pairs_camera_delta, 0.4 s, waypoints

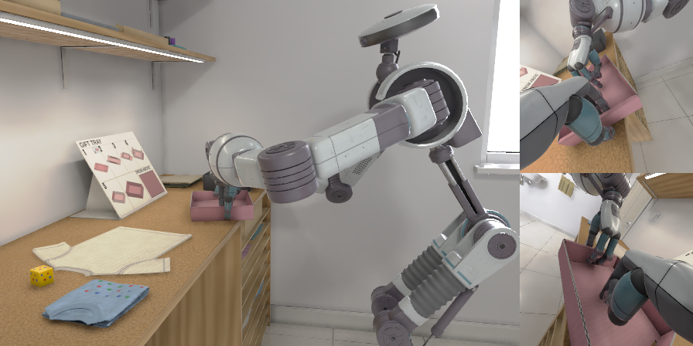R -126 118 1684, -15 98 -9, -50 -16 -85, 0, tips 30 55 100, 28 50 149, 8 54 93. L -110 133 1546, 0 98 18, 12 18 -98, 30, tips 21 -34 153, 30 -84 155, 6 -84 155. Base. Camera 428, 0 -98 -17

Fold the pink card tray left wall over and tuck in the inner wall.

R: position x=-1 y=+13 z=+3 rotation rx=+0.4 ry=+0.0 rz=-0.2 thumb thumb_x=+0 thumb_y=+0 thumb_z=+0 index index_x=+1 index_y=-3 index_z=-2 middle middle_x=+0 middle_y=+0 middle_z=+1 | L: position x=-1 y=+3 z=-2 rotation rx=-0.3 ry=+0.0 rz=-0.2 grip=-5 thumb thumb_x=+0 thumb_y=-4 thumb_z=+0 index index_x=-1 index_y=+1 index_z=+0 middle middle_x=+0 middle_y=+1 middle_z=-1 | base forward=+0 left=+0 turn_left=+0.0
